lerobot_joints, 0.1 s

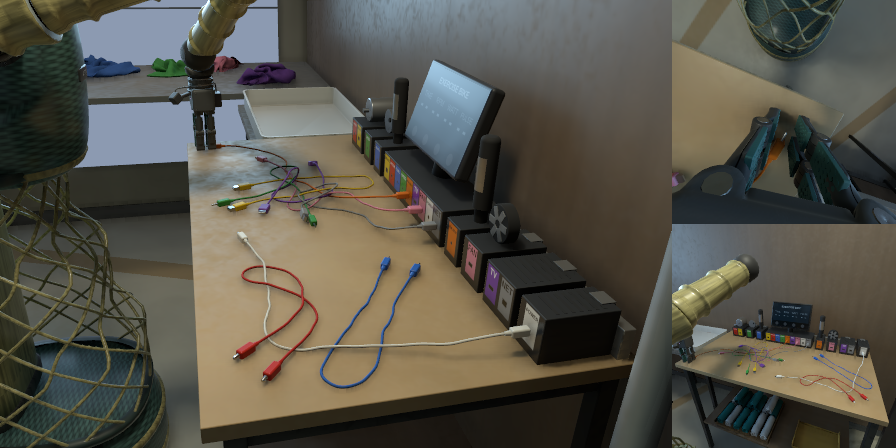R joints 110 1 62 121 -86 -56 -77, 438 185 22, 0 0 -100, -20 98 0, 23. Torso joints 659. Base. Camera 565 -1401 523, 13 89 -43, 99 -13 2
{"j1.pos": 109.6, "j2.pos": 1.0, "j3.pos": 61.7, "j4.pos": 121.0, "j5.pos": -86.1, "j6.pos": -56.4, "j7.pos": -77.4, "grip.pos": 21, "t1.pos": 659.2, "forward.pos": 0.0, "left.pos": 0.0, "turn_left.pos": 0.0}

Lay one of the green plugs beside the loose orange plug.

{"j1.pos": 110.7, "j2.pos": 1.2, "j3.pos": 62.5, "j4.pos": 121.3, "j5.pos": -84.6, "j6.pos": -56.9, "j7.pos": -77.7, "grip.pos": 21, "t1.pos": 659.3, "forward.pos": 0.1, "left.pos": 0.0, "turn_left.pos": 0.0}
